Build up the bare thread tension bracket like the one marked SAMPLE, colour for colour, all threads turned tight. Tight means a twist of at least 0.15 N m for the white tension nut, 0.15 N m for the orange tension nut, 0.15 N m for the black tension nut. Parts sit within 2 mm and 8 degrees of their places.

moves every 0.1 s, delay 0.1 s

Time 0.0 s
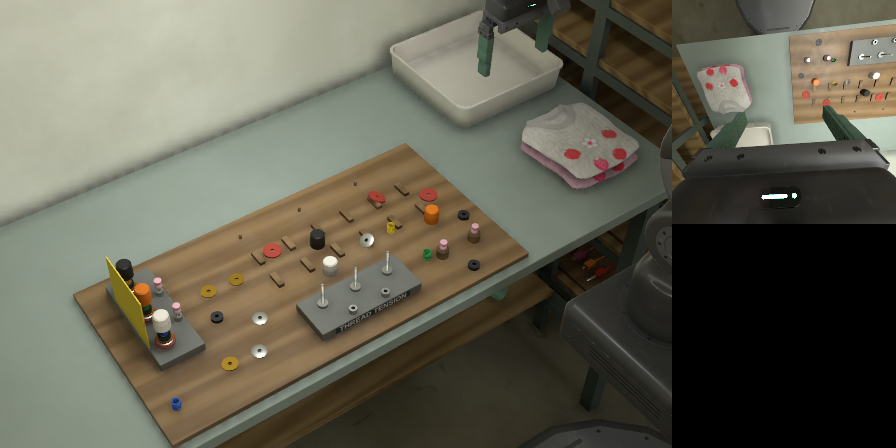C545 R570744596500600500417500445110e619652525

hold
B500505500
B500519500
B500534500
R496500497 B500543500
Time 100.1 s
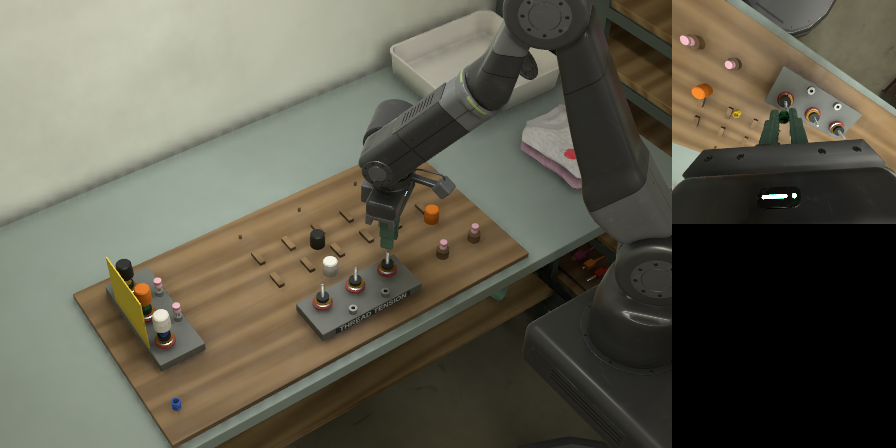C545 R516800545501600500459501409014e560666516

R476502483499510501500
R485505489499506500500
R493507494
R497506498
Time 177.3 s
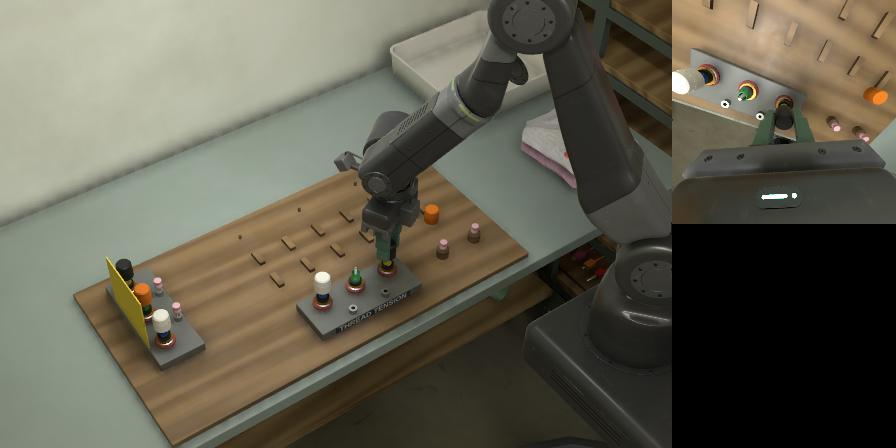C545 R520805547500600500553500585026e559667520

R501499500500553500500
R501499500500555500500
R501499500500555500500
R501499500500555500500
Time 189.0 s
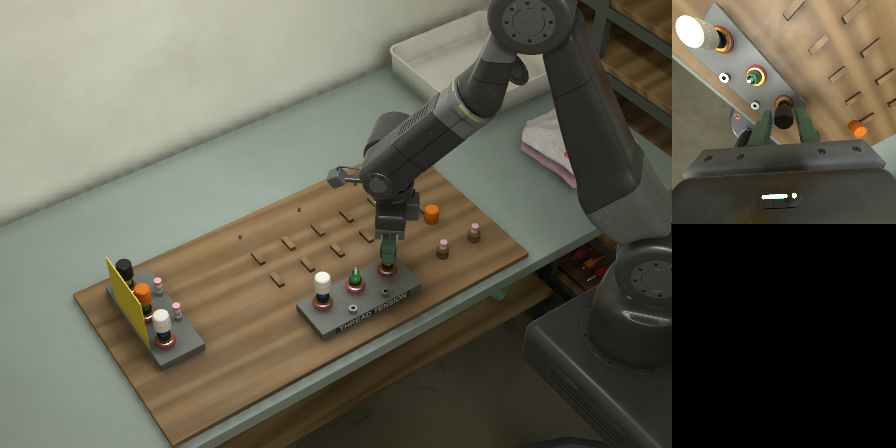C545 R520806547500600500503500600034e558667520

R501499500500457500500
R501499500500447500500
R501499500500445500500
R501500500500445500500
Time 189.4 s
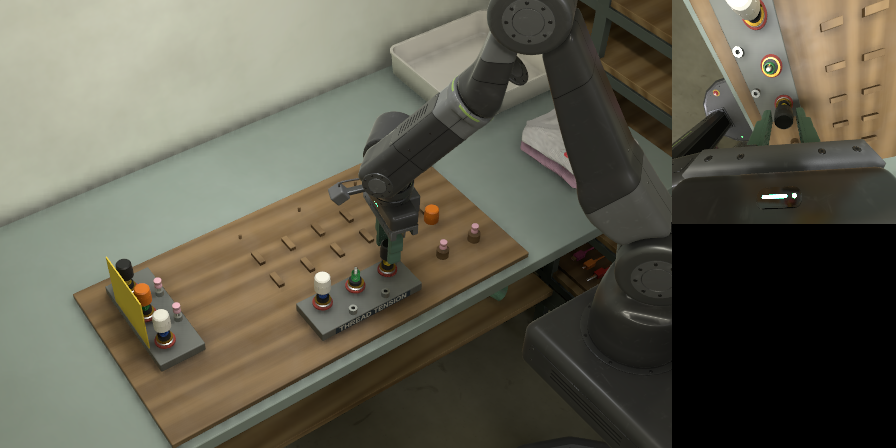C545 R520806547500600500444500583034e558667520

R501499500500445500500
R501499500500445500500
R501499500500445500500
R501500500500445500500
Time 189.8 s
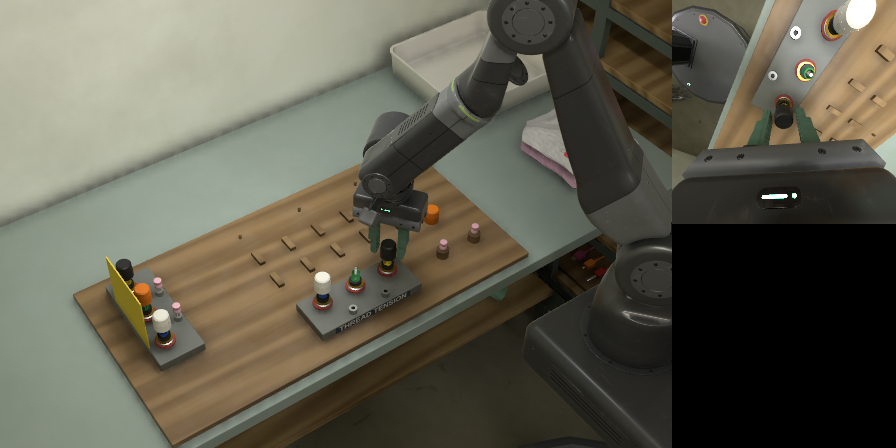C545 R520805547500600500400500504034e558667519

R501500500500445500500
R501499500500445500500
R501499500500445500500
R501499500500445500500
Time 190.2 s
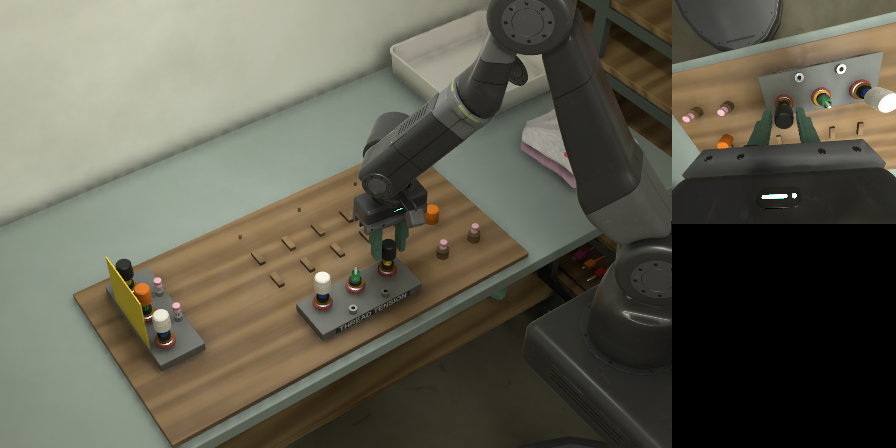C545 R520805547500600500430500428034e558667520

R501500500500445500500
R501500500500445500500
R501499500500445500500
R501499500500445500500
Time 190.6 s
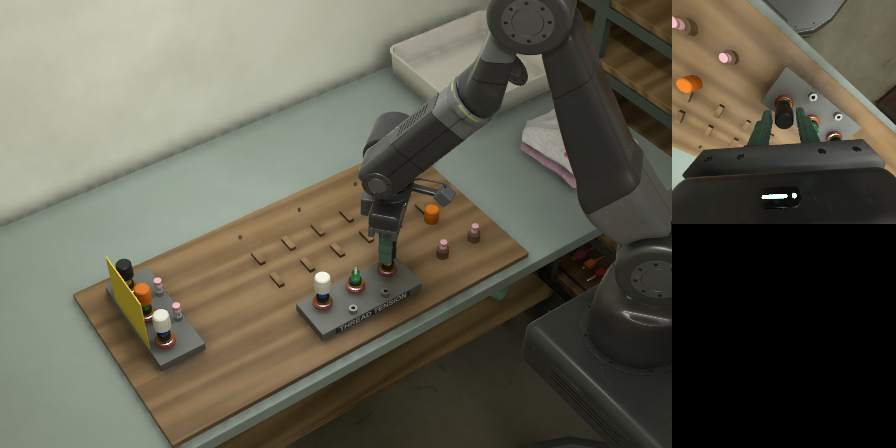C545 R520806547500600500506500400034e558667520

R501499500500445500500
R501500500500445500500
R501500500500445500500
R501499500500445500500
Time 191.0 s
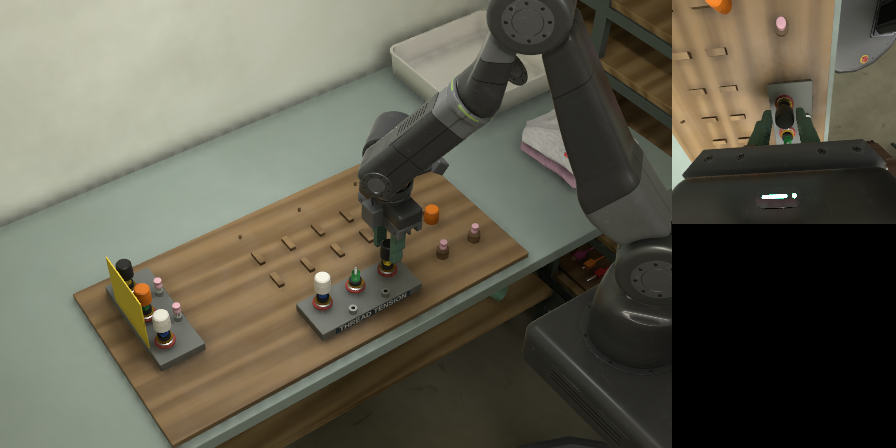C545 R520806547500600500571500430034e558668520

R501499500500445500500
R501499499500445500500
R501500499500445500500
R501500500500445501500
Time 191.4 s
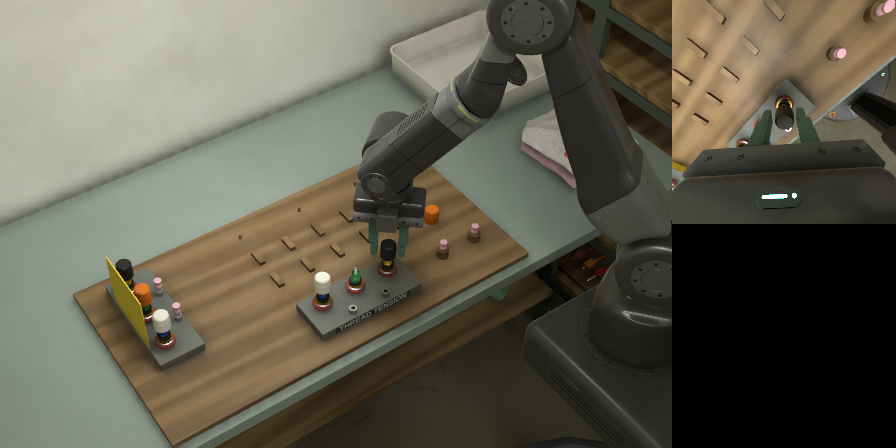C545 R520806547500600500599499516034e558668519

R501499500500445501500
R501499500500445500500
R501499500500448500500
R501499500500468500500
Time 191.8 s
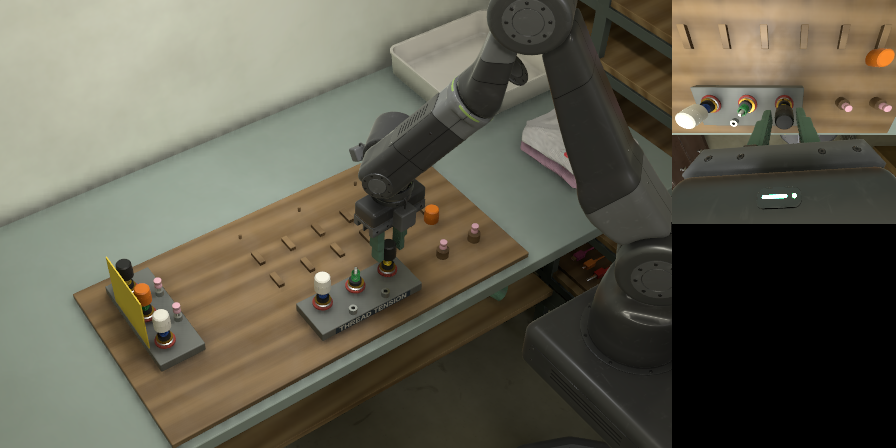C545 R520806547500600500563500578034e558667519

R502499500500489500500
R501500500
R501500500500500500481
hold
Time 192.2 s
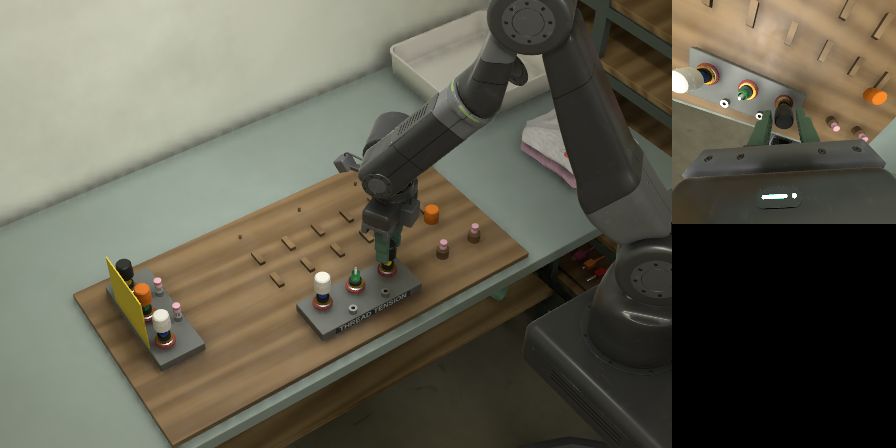C545 R520806547500600500547500588034e558668519

hold
hold
hold
hold
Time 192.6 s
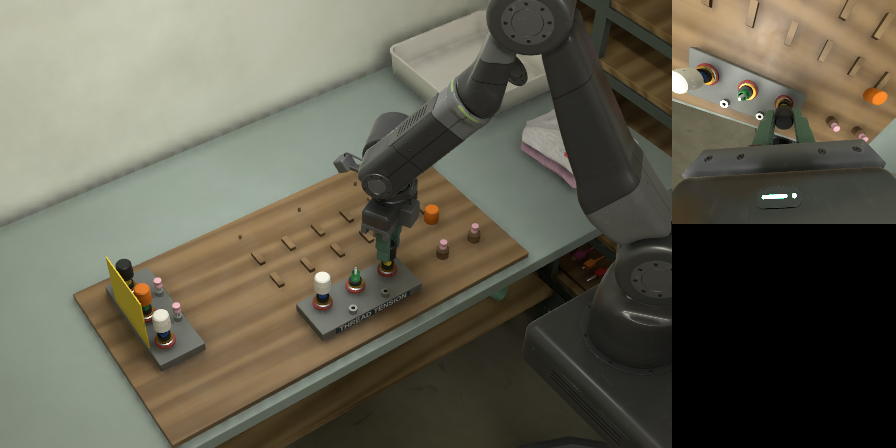C545 R520806547500600500547500588026e558667519

R501499500500504500500
R501499500500524500500
R501499500500544500500
R501499500500553500500
R501499500500555500500
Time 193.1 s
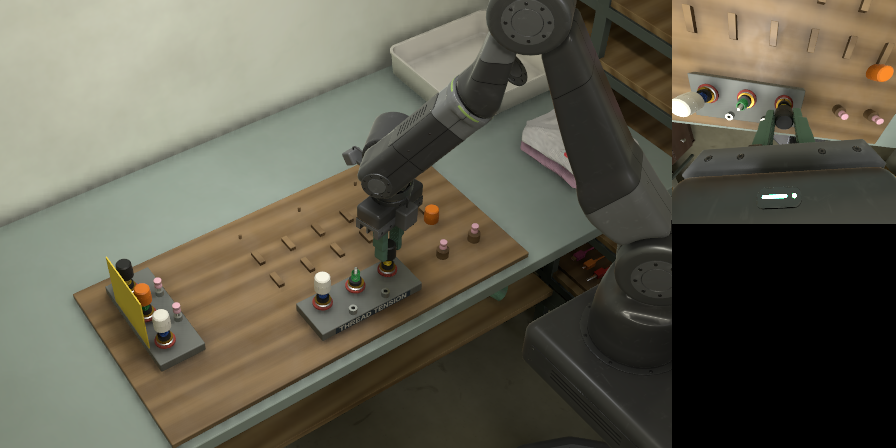C545 R520806547500600500586500550026e558668520

R501499500500555500500
R501499500500555500500
R501499500500555500500
R501499500500556500500
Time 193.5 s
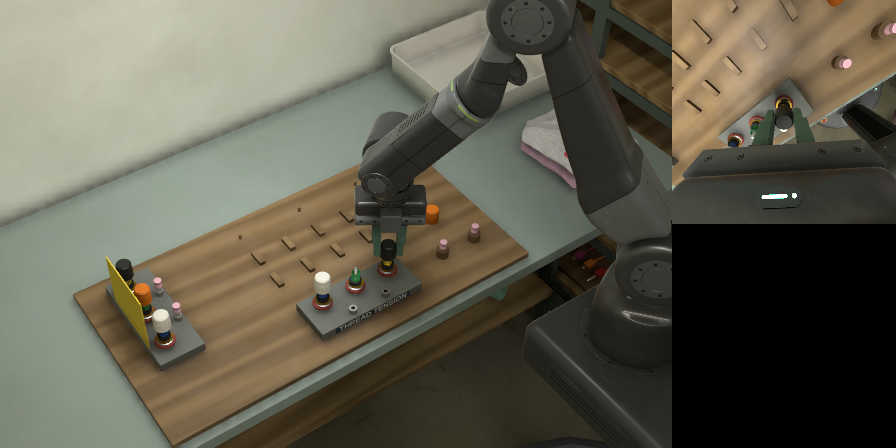C545 R520806547500600500595500470026e558668520

R501499500500556500500
R501499500500555500500
R500499500500555500500
R500499500500555500500
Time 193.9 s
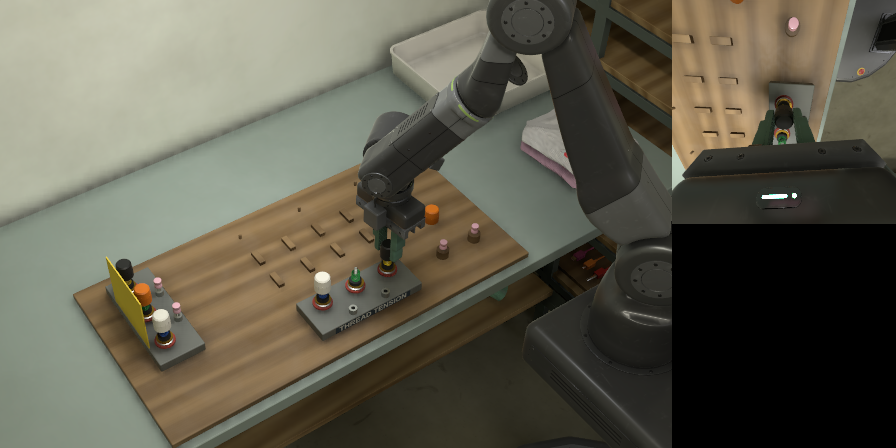C545 R520806547500600500541500409026e558667520

R500499500500555500500
R500499500500555500500
R500499500500555500500
R500499500500556500500
